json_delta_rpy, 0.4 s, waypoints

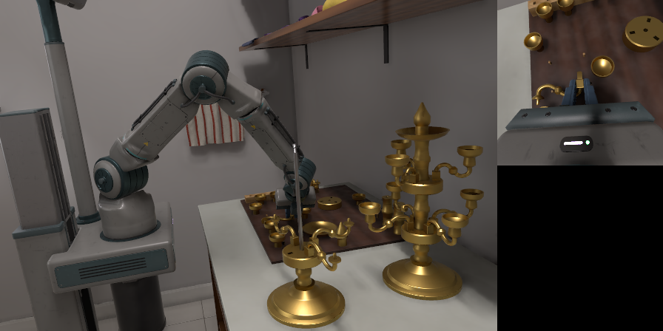R 535 19 39, 6 66 -75, 99 -15 -6, 14. Base. Camera 209 -1083 479, 18 96 -23, 97 -21 -10

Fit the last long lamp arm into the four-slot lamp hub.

{"arm": {"position": {"x": 0.0, "y": 59.3, "z": 48.4}, "rotation": {"roll": -6.5, "pitch": 16.9, "yaw": -8.5}, "grip": 0.00}}
